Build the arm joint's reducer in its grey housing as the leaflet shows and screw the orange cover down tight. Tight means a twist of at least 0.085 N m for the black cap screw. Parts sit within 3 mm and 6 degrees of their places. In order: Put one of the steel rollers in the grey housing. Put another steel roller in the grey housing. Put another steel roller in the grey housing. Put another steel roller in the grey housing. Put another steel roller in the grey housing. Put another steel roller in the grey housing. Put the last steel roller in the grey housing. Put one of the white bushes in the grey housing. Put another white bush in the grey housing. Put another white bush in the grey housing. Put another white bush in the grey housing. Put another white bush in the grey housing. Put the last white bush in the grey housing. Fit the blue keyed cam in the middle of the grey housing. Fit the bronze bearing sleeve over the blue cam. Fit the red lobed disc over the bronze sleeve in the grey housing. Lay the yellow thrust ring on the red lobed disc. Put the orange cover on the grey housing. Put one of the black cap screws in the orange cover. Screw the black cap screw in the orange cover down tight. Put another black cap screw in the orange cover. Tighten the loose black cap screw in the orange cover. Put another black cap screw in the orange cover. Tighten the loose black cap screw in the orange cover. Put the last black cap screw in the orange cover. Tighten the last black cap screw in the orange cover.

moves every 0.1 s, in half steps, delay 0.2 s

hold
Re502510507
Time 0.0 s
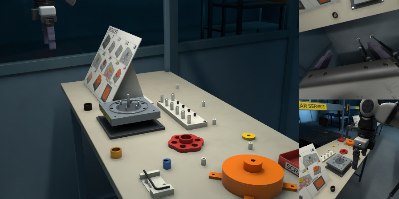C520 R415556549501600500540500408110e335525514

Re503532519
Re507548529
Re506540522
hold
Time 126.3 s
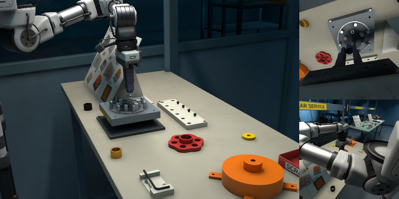C520 R480591534502600499464501593020e448529620

hold
R500500500
R500504500499502502500
R498508499501504502500
R498508499
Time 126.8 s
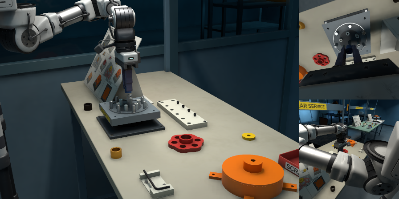C520 R480593535502600500464501593020e448530620

R498508499
R500508500
R500508500
R500510500
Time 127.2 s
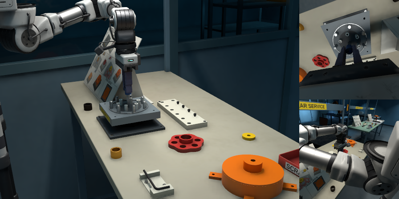C520 R479594536500600500466500594020e448531620

R500512500
R500512500
R500512500
R500512500
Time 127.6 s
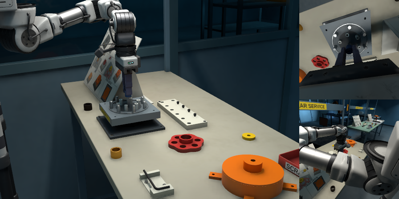C520 R479596536501600500466500594020e449532620

R500512500
R500512500
R500512500
R500512500
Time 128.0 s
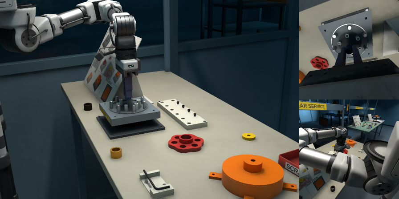C520 R479599536501600500466500594020e449533620

R500510500
R500510500e499500502
R500512500
R500512500
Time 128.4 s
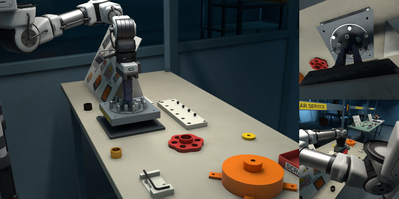C520 R479601536500600500466500594020e449535620

R500512500
R500512500
R500512500
R500512500
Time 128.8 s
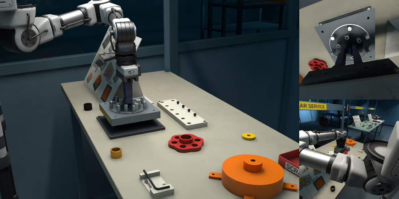C520 R479604536501600500466500594020e450535620

R500512500
hold
hold
R500500500
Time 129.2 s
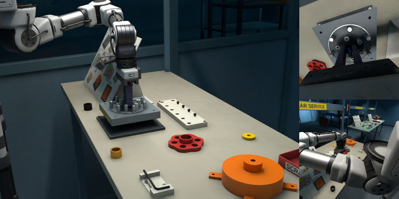C520 R479606536501600500466500594020e450537620

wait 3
R500500500500500500510
R500500500500500500505
hold
hold
R500500500500500500521
R500490500
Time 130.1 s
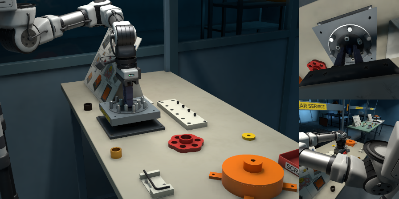C520 R479606536501600500466500594025e450537620

R501474498
R500454492
R498438483
R496448462e520470472
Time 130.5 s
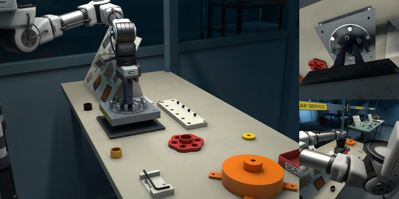C520 R479603535501600500466500594029e450536620

R494468438e538474452
R491498412e558492433
R490518400e567506417
R488536393499500502500e567514407
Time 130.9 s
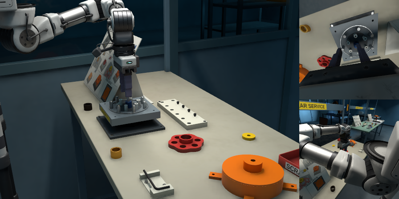C520 R479594526501600500466500594046e453531615

R488544393e561514401
R488546393
R488548393
R489546397
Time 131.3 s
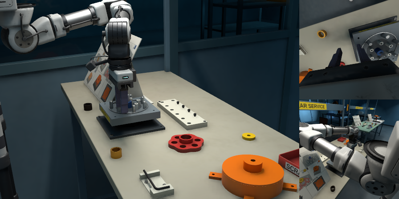C520 R476601505500600500466499594046e467532596

R490544402e531522403
R491538421
R495532443
R498520468
